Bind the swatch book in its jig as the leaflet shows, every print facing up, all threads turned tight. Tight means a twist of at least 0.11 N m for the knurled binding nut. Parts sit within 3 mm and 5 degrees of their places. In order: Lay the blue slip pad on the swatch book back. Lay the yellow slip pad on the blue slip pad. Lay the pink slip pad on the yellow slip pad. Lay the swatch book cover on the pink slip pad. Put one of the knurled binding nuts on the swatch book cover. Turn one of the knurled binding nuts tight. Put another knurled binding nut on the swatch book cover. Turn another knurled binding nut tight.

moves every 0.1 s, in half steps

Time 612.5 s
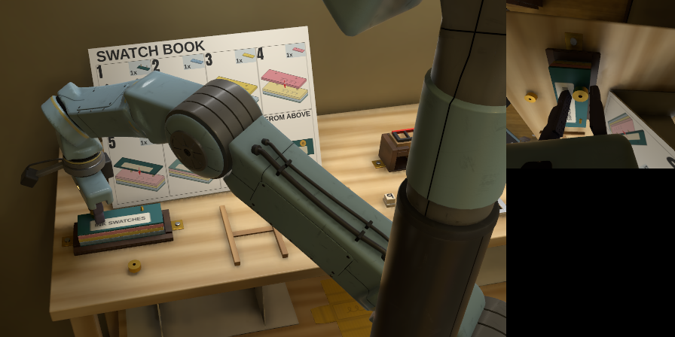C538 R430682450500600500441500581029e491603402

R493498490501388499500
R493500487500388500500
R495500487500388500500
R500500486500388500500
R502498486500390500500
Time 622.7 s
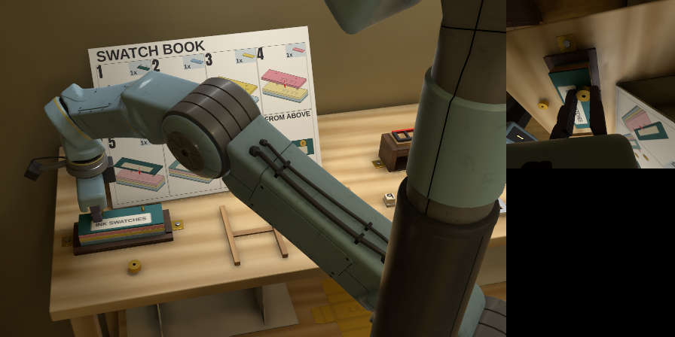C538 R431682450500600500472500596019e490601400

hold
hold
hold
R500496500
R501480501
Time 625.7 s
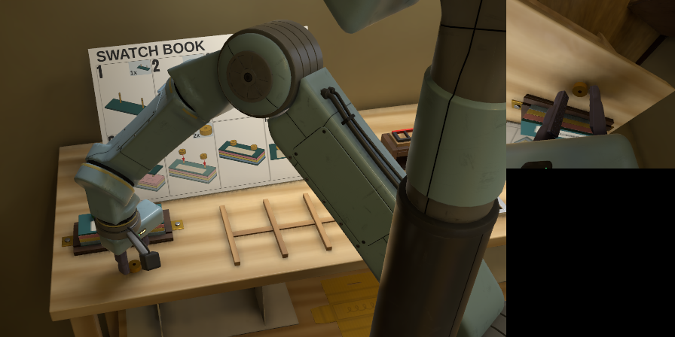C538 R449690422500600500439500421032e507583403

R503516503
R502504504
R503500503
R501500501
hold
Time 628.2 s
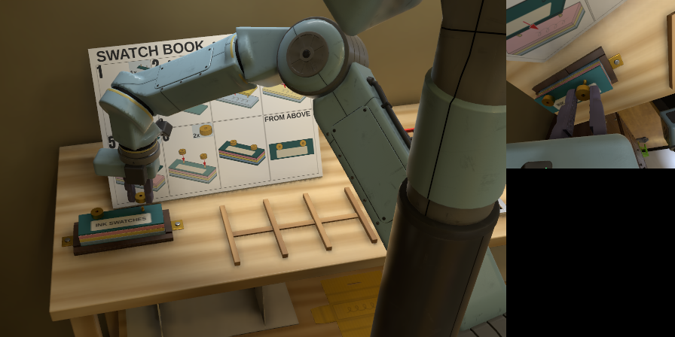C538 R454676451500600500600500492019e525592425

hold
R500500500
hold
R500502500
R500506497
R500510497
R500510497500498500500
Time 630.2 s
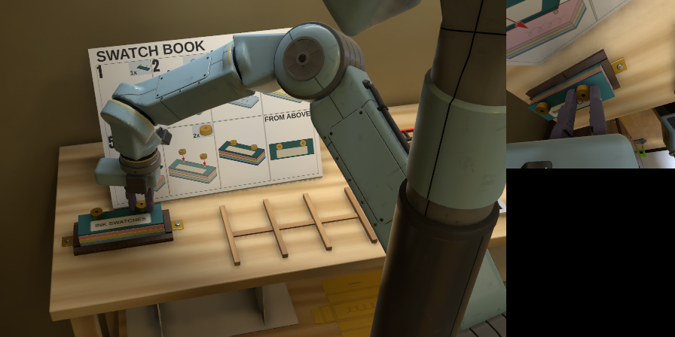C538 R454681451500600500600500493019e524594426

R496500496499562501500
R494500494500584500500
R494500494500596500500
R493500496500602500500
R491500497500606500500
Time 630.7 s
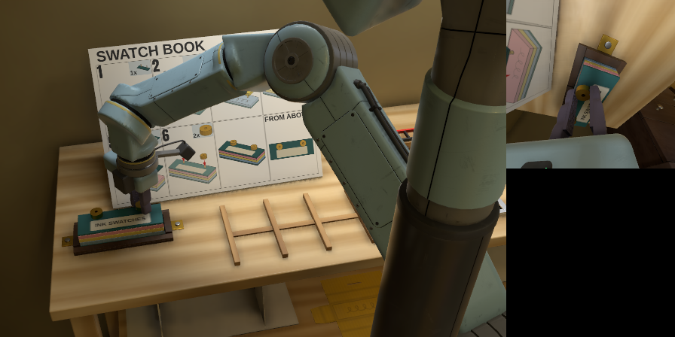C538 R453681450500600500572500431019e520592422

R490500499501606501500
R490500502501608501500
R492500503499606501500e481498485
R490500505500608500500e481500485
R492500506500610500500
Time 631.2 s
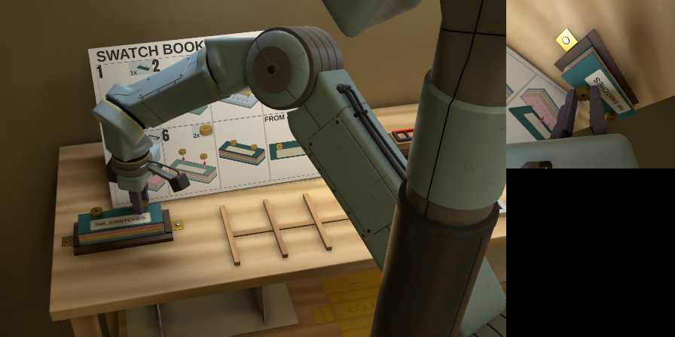C538 R451681450500600500480500402019e514590417

R493500507500608500500
R497500509500606500500
R497500509500606500500
R499500510500608500500
R499500510499608501500
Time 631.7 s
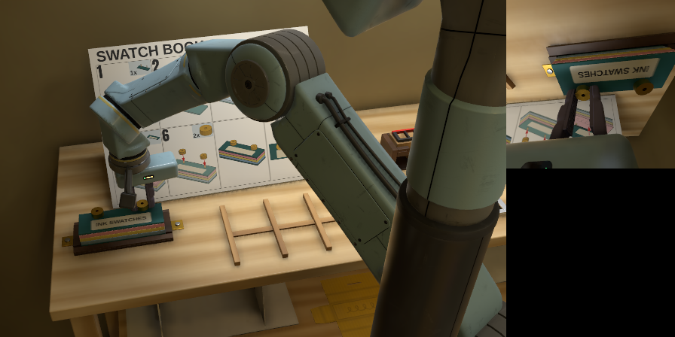C538 R449681452500600500403500477019e508590411

R503500508499606501500
R504500507500608500500
R506500506500608500500
R506500506499608501500
R507500504499606501500
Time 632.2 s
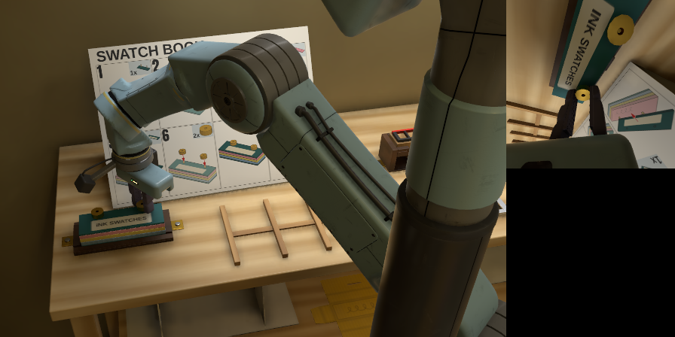C538 R450681454500600500429500570019e503589405

R509500503500604500500
R507500501500588500500
R506502500500566500511e493500490
R503500500500536500500
hold
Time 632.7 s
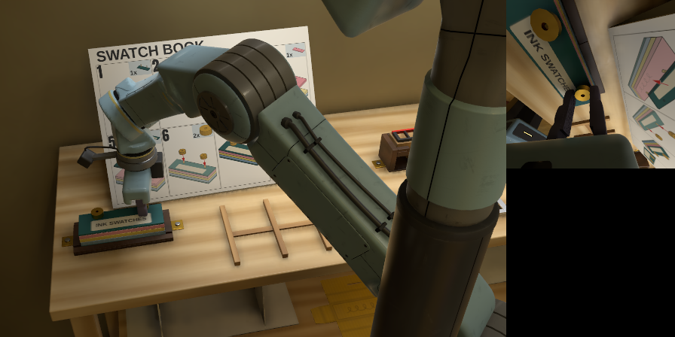C538 R452681454500600500492500600027e500589401

hold
R500500500500496500500
R496500504500484500500
R490500507500464500500
R487502505500430500500
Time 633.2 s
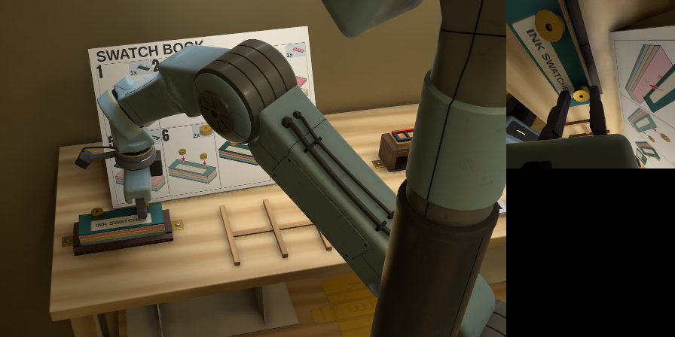C538 R451681455500600500484500599030e500590402

R489502497500400500500
R490500493500386500500
R491500489500382500500
R493500487501384499500
R494500486501382499500
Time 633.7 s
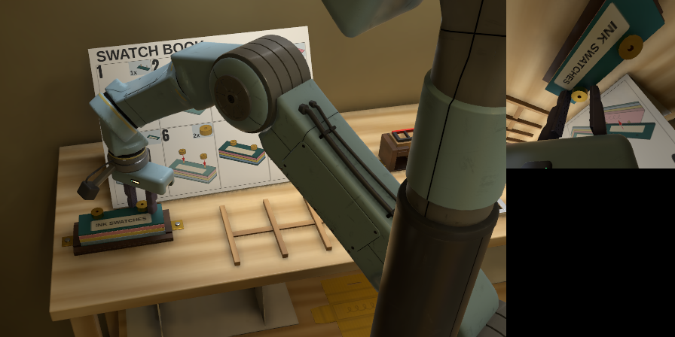C538 R448681453500600500405500531030e505590408

R500500486500384500500
R504500487500382500500
R507500487500382500500
R507500487500382500500
R510500490500384500500
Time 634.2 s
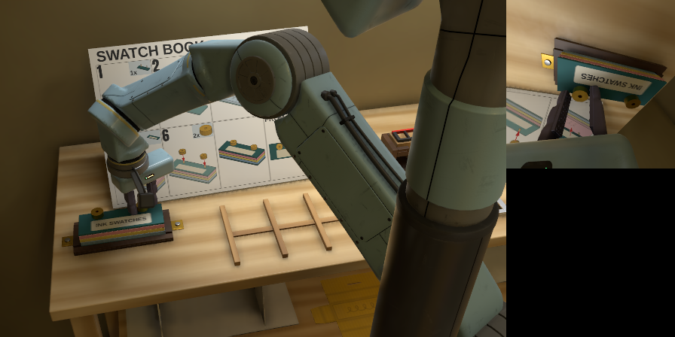C538 R449682449500600500430500429030e511590413

R513500493500386500500
R513500495501390501500e530500526
R513500498501392501500e532502527
R513500501500394500500
R513502504501394499500
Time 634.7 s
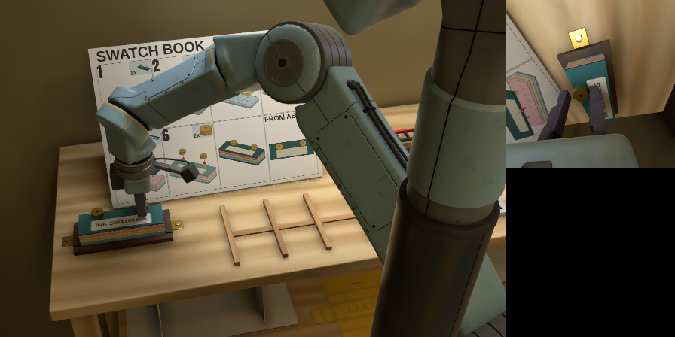C538 R452681448500600500527500404030e518590420

R513500507500396500500
R512500508500396500500e528514526
R509500511500398500500e526518528
R503500511500400500500e518520525
R499500510500412500500e510516518
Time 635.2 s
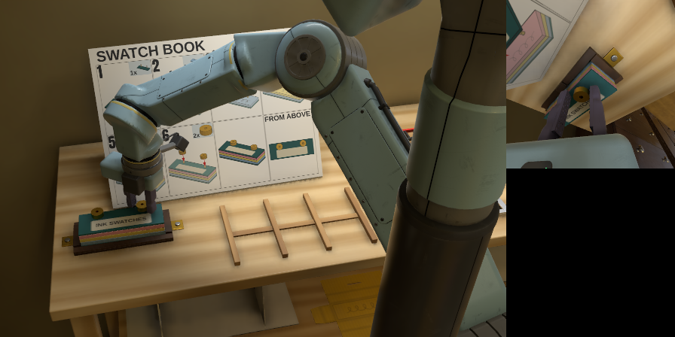C538 R455681450500600500592500460030e525594426

R500500506500446500500e505510510
R500500503500480500500
hold
hold
R499502499500506500483
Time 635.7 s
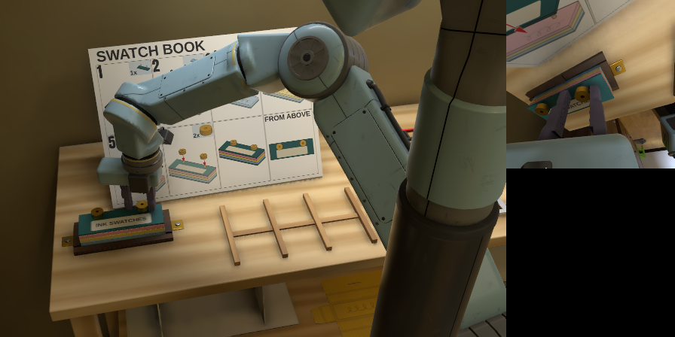C538 R455681452500600500600500493030e525595428

R500502497500514500500
R498500496500536500500
R497500494500562500500
R496500493500584500500e478482474
R494500492500598500500e474480470
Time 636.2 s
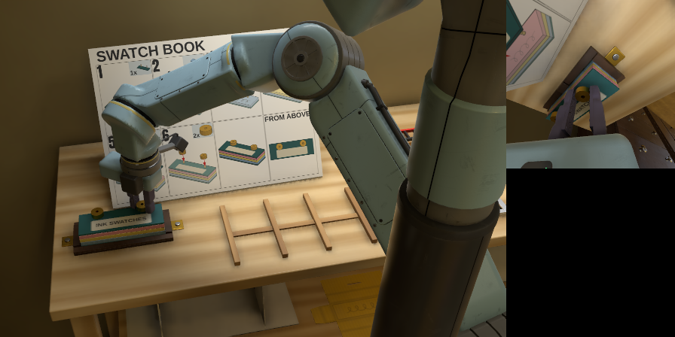C538 R454682450500600500587500450021e522593424

R493500493500602500500e477484475
R493500496500604500490
R491500497500608500500
R490500499500608500500
R492500500500606500500
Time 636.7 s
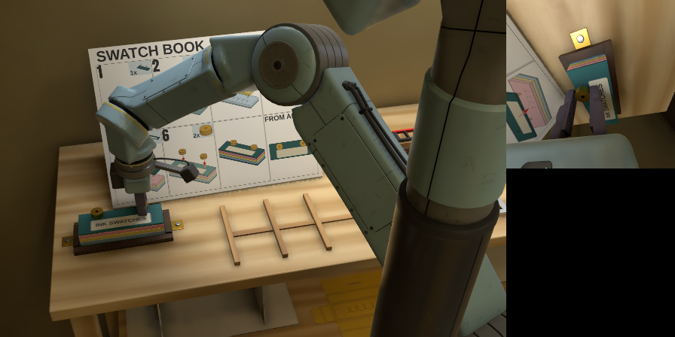C538 R452682449500600500505500400020e516589418

R490500502499608501500
R492498503499610501500
R492500506500612500500
R493500507500612500500
R495500509499614501500
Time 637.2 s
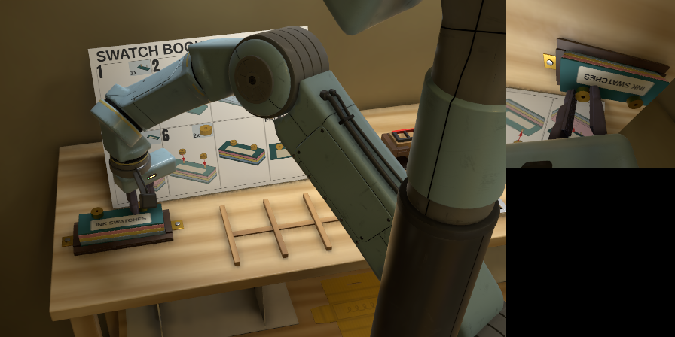C538 R450682450500600500416500446020e509589411

R496500510499616501500
R499500510499618501500
R502500510499616501500
R503500508500618500500
R504500507499618499500
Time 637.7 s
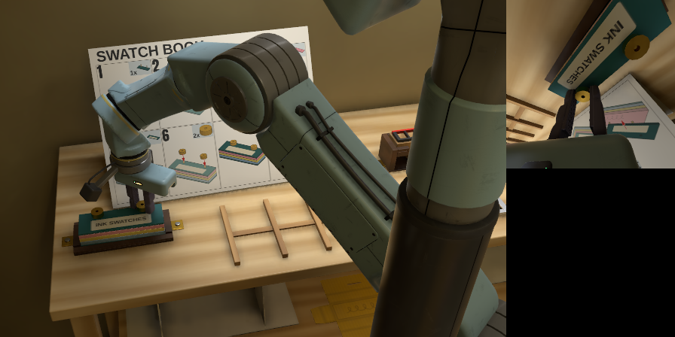C538 R450682453500600501414500552020e502589405

R507500507499616501500e484502482
R509500505499612501500e485502483
R507500504500590500500
R504500501500566500510
R503500500500534500500
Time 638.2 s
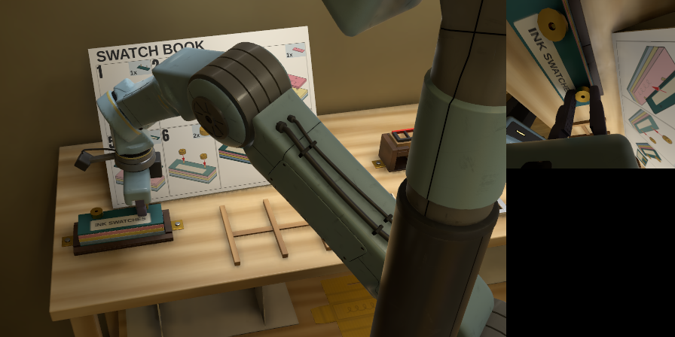C538 R451682454500600501488499599024e498590400

R501500499
hold
R500500500500496500500
R497500503500480500500
R494500506500458500500
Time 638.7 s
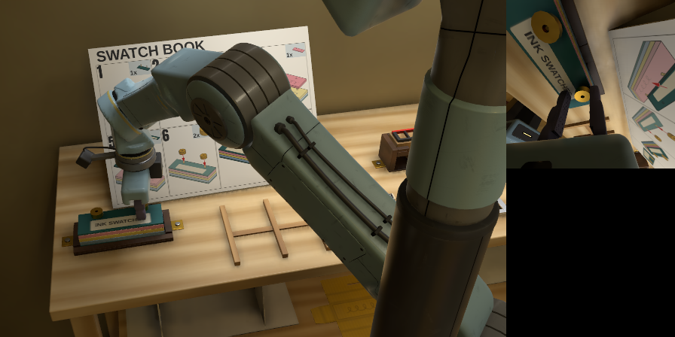C538 R451682454500600501486499599031e498590400

R492500503500424500500
R490500496500396500500
R488500492500384500500
R490500490501382499500
R494500489501384499500
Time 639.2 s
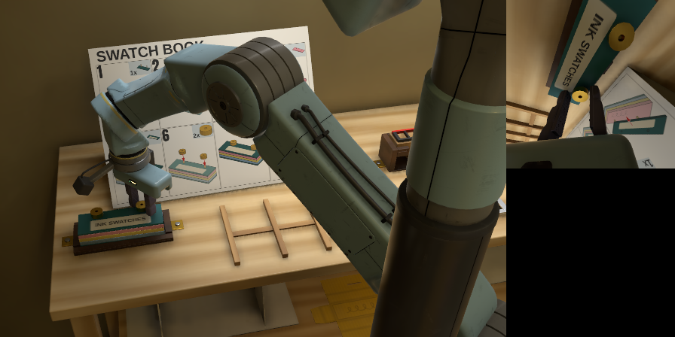C538 R449682453500600500413500549031e502590406

R497500486500382500500
R500500486500384500500
R502500486500382500500
R505500486500382500500
R510500487500382500500
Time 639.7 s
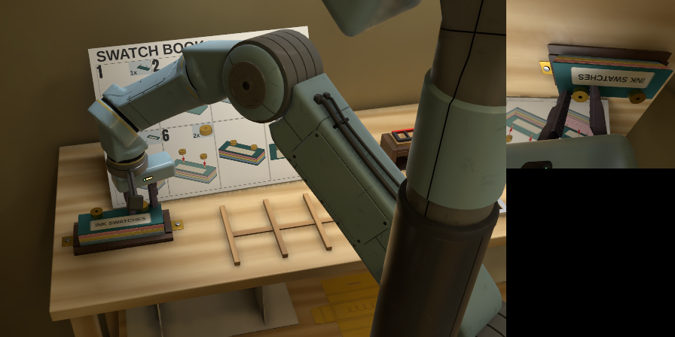C538 R449682450500600500413500452031e509589411

R511498491500388500500e532496525
R513500493501388501500e533498526
R514500497501388501500e532500525
R516500498501386499500
R514500502501390499500
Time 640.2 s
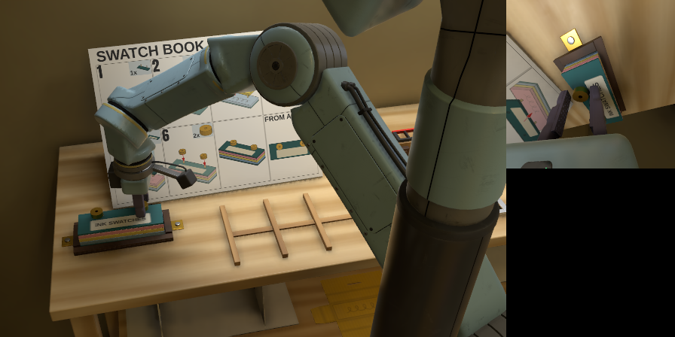C538 R452681448500600500501500400031e517589418

R513502504500392500500
R510500507500396500500
R510500510500396500500
R506500511500396500500
R502500513500398500500
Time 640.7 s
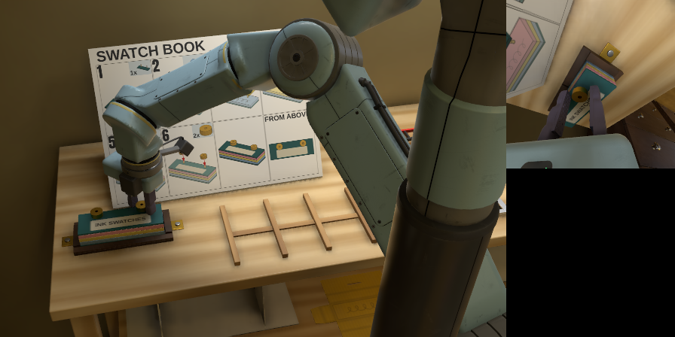C538 R455682450500600500590500456031e523592424

R499500510500418500500
R499500504500460500500
R501500501500488500500
hold
hold
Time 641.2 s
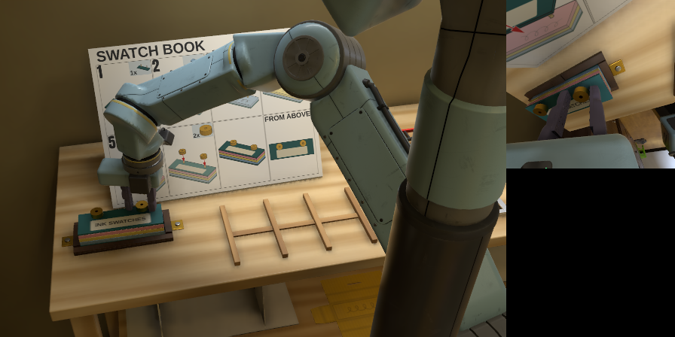C538 R455682451500600500600500493031e524593426

R497500500500506500483
R496500499500514500500
R496500496500536500500
R497500494500562500500
R496500493500584500500e488494489
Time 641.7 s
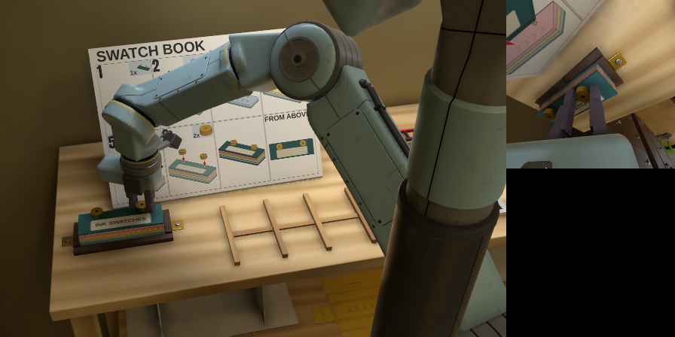C538 R454682451500600500594500466021e522593424

R496500493500598500500
R494500494500602500500
R493500496500604500490
R491500497500606500500
R490500499500606500500
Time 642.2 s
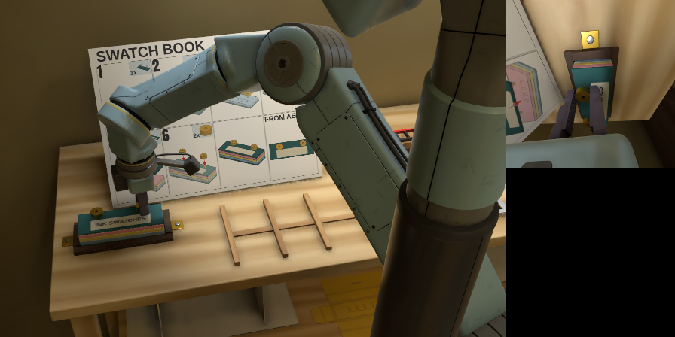C538 R452682449500600500526500403020e517590419

R490500499500608500500
R490500502499610501500
R490500505499612501500
R492500506500610500500
R493500507500612500500
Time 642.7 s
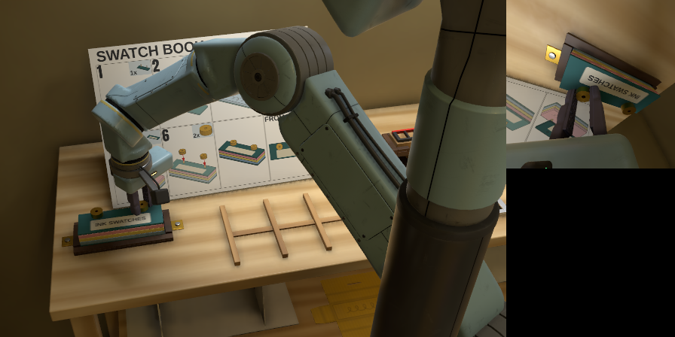C538 R450682450500600500437500422019e511589413

R495500509500614500500
R496500510499618501500
R499500510499618501500e481502485
R502500510499618501500
R503500508499616501500
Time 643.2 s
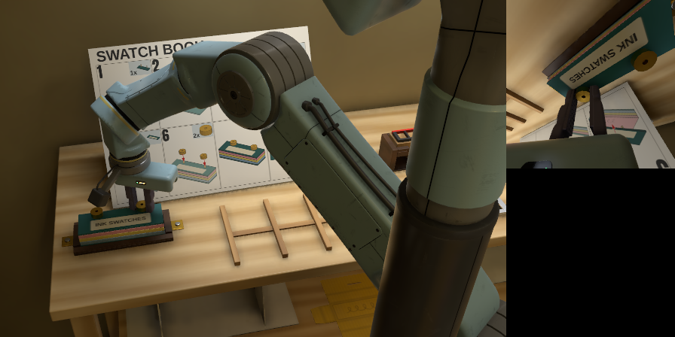C538 R449682452500600500405500531019e504589407

R504500507499618501500
R507500507499618501500
R509500505500612500500
R507500504500590500500
R504500501500564500510
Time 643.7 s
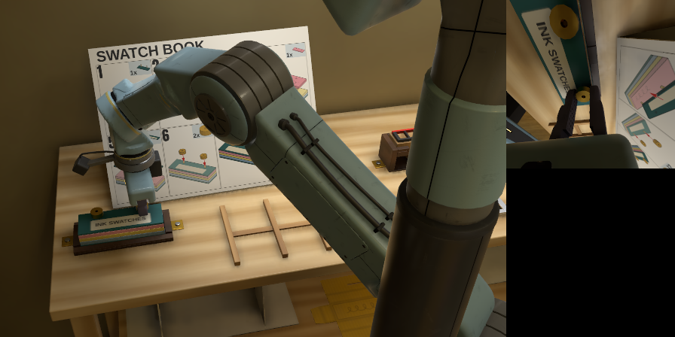C538 R451682454500600501478499597019e498590400

R503500500500534500500
hold
hold
R500500500500494500500
R499500504500480500500
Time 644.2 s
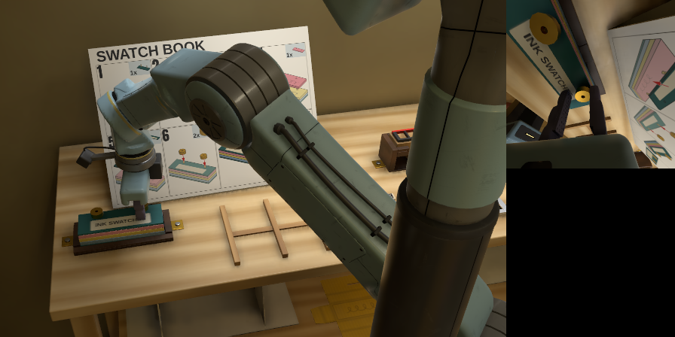C538 R451682454500600501491499600029e498590399

R494500506500458500500
R490500502500424500500
R489500497500396500500
R490500493500384500500
R491500489501384499500
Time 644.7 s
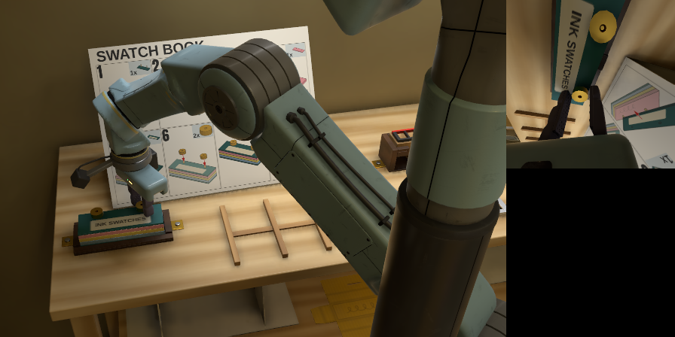C538 R449682454500600500425500566029e501590405

R493500487501382499500
R495500487500384500500
R500500486500384500500e529496525
R504498484500382500500
R507500487500384500500
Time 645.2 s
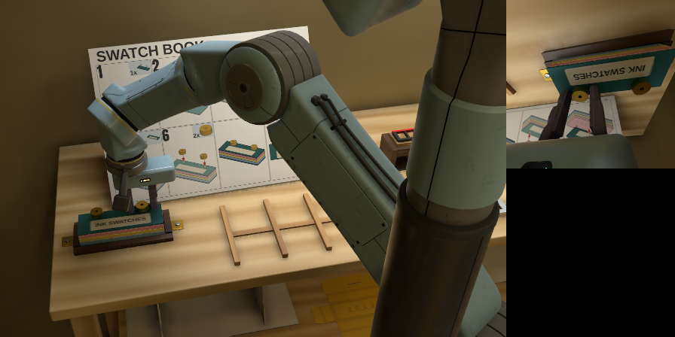C538 R448682450500600500407500462029e508590411

R508500488500384500500
R510500490500384500500
R513500493501386499500
R514500497501390501500
R516500498500388500500
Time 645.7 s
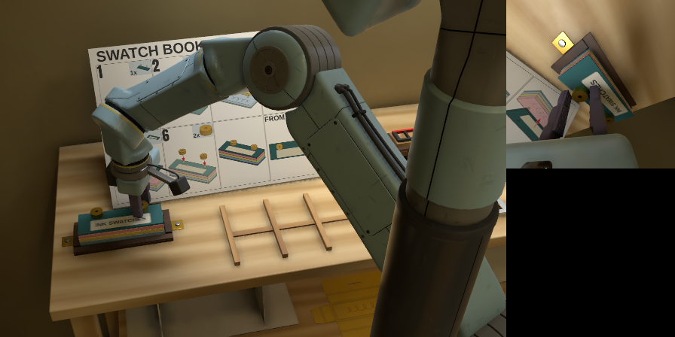C538 R451682448500600500480500402029e515589417

R514500502500390500500
R511502503500392500500
R512502508500394500500
R510500510500398500500e525514526
R506500511500398500500e526520530
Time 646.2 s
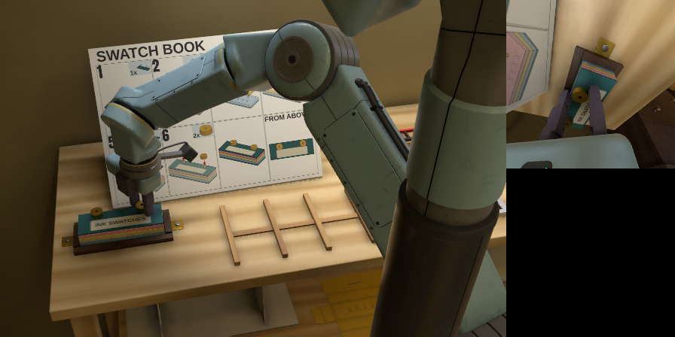C538 R454682449500600500580500439029e522591423

R503500511500398500500e521522528
R499500510500418500500
R499500504500460500500
R499500501500490500500
hold
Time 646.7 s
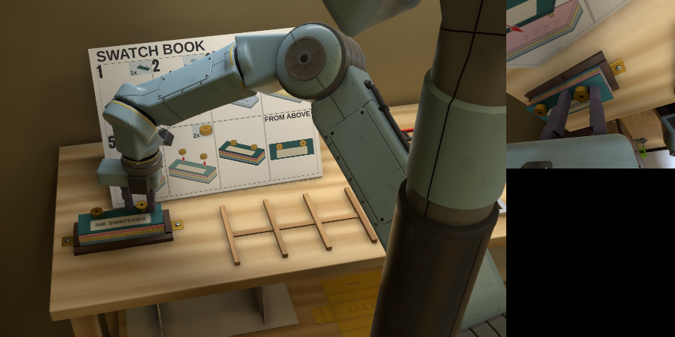C538 R455682451500600500600500492029e524595427

hold
R500500500500504500484
R499500499500512500500
R497500497500536500500
R497500494500562500500
